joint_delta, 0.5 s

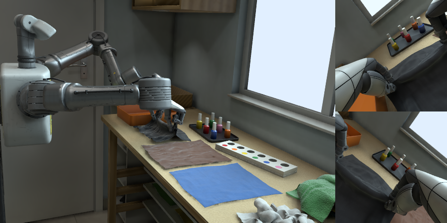R joints 86 59 -84 124 54 -73 90, 635 -119 50, 0 0 -100, 100 5 0, 0, tips 17 43 135, 18 58 136, 7 48 68, -11 46 60. L joints 106 51 -105 126 57 -68 110, 614 67 49, 0 0 -100, -100 -5 0, 0, tips 20 -57 132, 25 -72 135, 7 -72 134, -11 -70 132. Torso joints 530. Base. Camera -11 -1473 517, 40 88 -25, 91 -40 5

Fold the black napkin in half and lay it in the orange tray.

R539514525500560485477500t502518493i503482493m500500500 L549518516500566500465500t500493497i499505499m500500500r500500500 B500500500
